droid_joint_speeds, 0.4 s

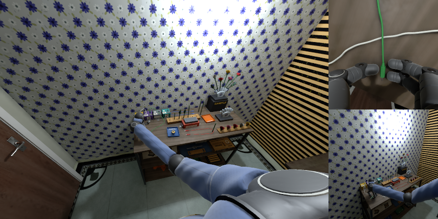R joints 33 0 -30 70 60 -108 131, 856 -73 11, 0 0 -100, -96 -28 1, 18, tips 0 -21 159, 15 19 160, -15 19 160. Torso joints 931. Base. Head -20 38. Camera 139 -33 898, 74 -27 -62, -34 -94 0

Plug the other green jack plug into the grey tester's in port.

[-0.01, -0.02, 0.03, -0.02, 0.00, 0.03, -0.02, 0.88, 0.000, 0.000, 0.000, 0.000, 0.000, 0.000, 0.000, 0.000, 0.000, 0.000, 0.000, 0.000, 0.000, 0.00, 0.00]
